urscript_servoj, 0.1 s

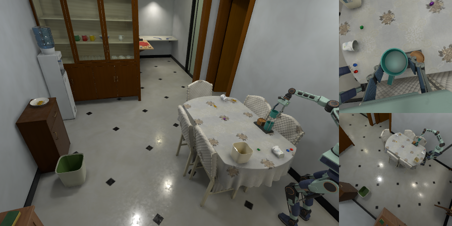R joints 38 70 75 58 -42 79 -70, 675 6 1010, 4 42 -90, 99 -10 0, 71. Torso joints 367. Base. Camera -237 1845 2031, 73 -41 -55, -45 -89 6
servoj([0.6655, 1.2196, 1.3090, 1.0113, -0.7247, 1.3833, -1.2191])
rq_move(123)
set_torso([0.367])
set_base([0.000, 0.000, 0.0000])

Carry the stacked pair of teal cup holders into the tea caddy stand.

servoj([0.6657, 1.2289, 1.3031, 1.0087, -0.7272, 1.3827, -1.2368])
rq_move(141)
set_base([0.000, 0.000, -0.0001])
